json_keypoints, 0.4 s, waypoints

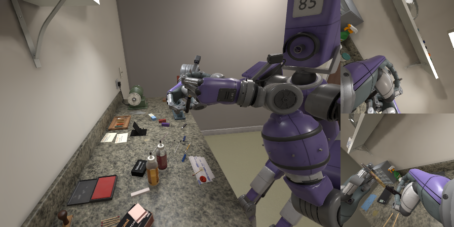R 546 -25 317, -1 91 -42, 100 -2 -6, 1, tips 18 35 106, 20 56 108, 6 45 63, -10 43 56. L 548 -25 424, 26 -95 16, -97 -25 4, 0, tips 19 -36 106, 20 -53 108, 6 -45 62, -10 -43 55. Camera 746 354 503, -32 -85 -41, -93 37 -4
{"right": {"points": [546.6, -133.6, 368.1, 535.1, -24.7, 317.9, 556.1, -25.1, 316.5], "thumb": [17.9, 34.5, 105.9], "index": [19.9, 55.7, 107.7], "middle": [6.4, 45.4, 62.9], "ring": [-10.0, 43.1, 55.5]}, "left": {"points": [517.3, 89.3, 404.0, 538.3, -27.5, 423.9, 557.6, -22.5, 423.1], "thumb": [18.7, -36.1, 105.8], "index": [19.9, -53.4, 107.6], "middle": [6.4, -45.3, 62.4], "ring": [-9.8, -42.9, 55.5]}}

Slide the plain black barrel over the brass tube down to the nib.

{"right": {"points": [546.1, -132.7, 368.9, 535.6, -23.7, 318.9, 555.5, -24.2, 317.6], "thumb": [18.4, 41.0, 102.8], "index": [20.5, 47.9, 103.1], "middle": [6.4, 44.6, 62.5], "ring": [-10.0, 42.4, 56.2]}, "left": {"points": [517.3, 89.3, 404.0, 538.3, -27.6, 424.0, 557.6, -22.5, 423.2], "thumb": [19.1, -43.1, 103.8], "index": [20.1, -45.2, 101.8], "middle": [6.3, -45.2, 62.0], "ring": [-9.8, -42.4, 55.6]}}
